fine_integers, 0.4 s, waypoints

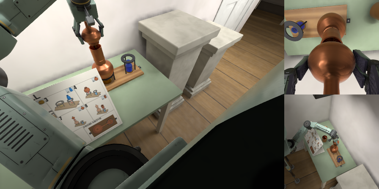R 781 -167 309, 30 -3 -95, 10 100 0, 81. Base. Camera 216 -43 587, 48 -35 -81, -58 -81 0
78094,-16732,30925,1389,28345,-209,8148,0,0,0

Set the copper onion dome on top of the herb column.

78192,-16795,29031,1512,28470,-263,7204,11,-10,0
